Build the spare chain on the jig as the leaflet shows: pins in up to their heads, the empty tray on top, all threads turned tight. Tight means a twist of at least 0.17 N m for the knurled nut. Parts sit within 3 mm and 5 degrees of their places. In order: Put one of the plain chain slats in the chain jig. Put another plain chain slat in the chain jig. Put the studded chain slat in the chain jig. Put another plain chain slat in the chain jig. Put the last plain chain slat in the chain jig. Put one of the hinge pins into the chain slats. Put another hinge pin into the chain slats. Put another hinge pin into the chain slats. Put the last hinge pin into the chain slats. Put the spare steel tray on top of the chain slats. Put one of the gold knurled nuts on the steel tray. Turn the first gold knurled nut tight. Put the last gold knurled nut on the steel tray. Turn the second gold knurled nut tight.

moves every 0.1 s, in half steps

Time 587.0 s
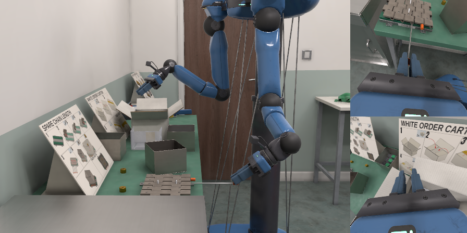C511 R450561726430557457447499585019e561565757 L548616557419559503504500600011e597561633

hold
L494500500
L487500502
L473498502500498500500
L459500503
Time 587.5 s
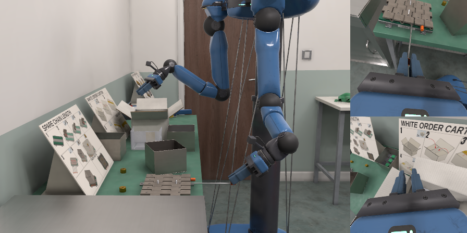C511 R450561726430557457447499585019e561565757 L544616558419559503504500600011e596561633

L446500502
L436500504
L431500504
L429498502
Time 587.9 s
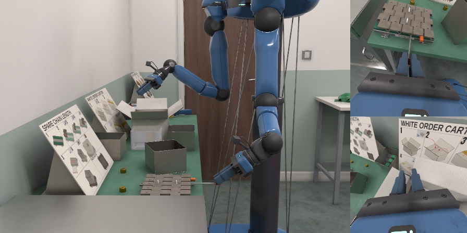C511 R450561726430557457447499585019e561565757 L531617558419559503504500600011e593561633

L431498501
L434500501
L441500502
L452498502
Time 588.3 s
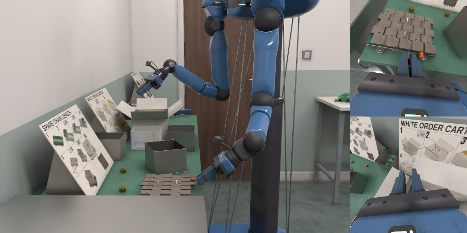C511 R450561726430557457447499585019e561565757 L517617559419559503504500600011e588560630

L468498502
L480500501
L489500500499500501500
L494498500
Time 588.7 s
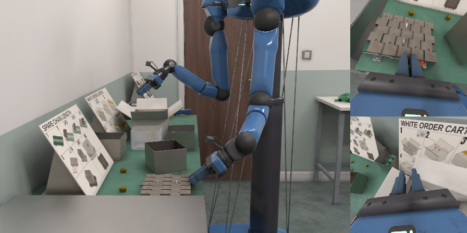C511 R450561726430557457447499585019e561565757 L510617559419558502503501600011e586559629

hold
hold
L497500500
hold
L497498500500500500514
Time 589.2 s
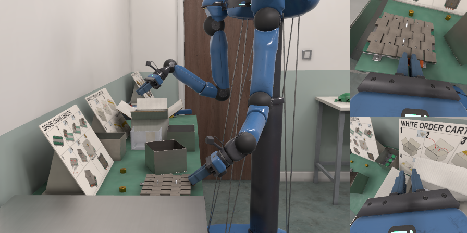C511 R450560726430557457447499585019e561565757 L510617559419559502503501600011e586559629

hold
hold
L497500500
hold
L501500499
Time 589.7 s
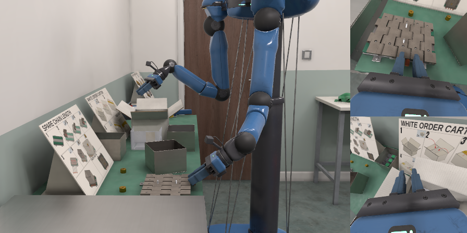C511 R450561726430557457447499585019e561565757 L510616559419559503504501600025e586559629

L504500498
L508494500
L513486501
L513466504
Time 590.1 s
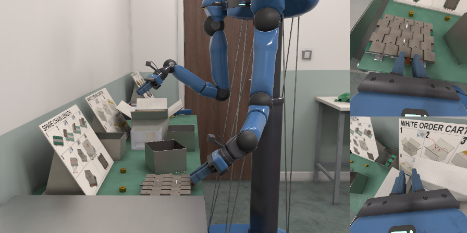C511 R449561726430557457447499585019e561565757 L512614559419559502503501600025e586560630

L512448508500498500500
L506430520500494500500
L501420537500490500500
L498414555501486499500
